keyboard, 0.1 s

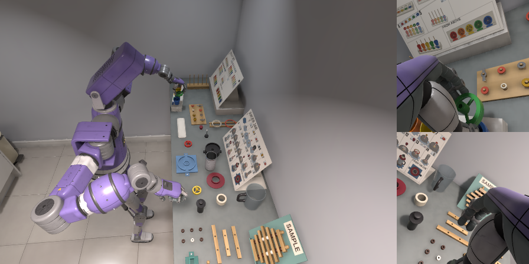R -70 877 467, 0 100 1, 99 0 10, 56, tips 15 11 124, 24 82 125, 6 82 126, -10 40 66. L -97 1042 1401, -1 100 -3, -86 -2 -51, 45, tips 15 -17 124, 24 -77 126, 6 -77 125, -10 -43 56. Base. Camera 2070, 3 72 69, 100 -4 0

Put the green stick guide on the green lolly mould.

L> a5 r1 w17 x15
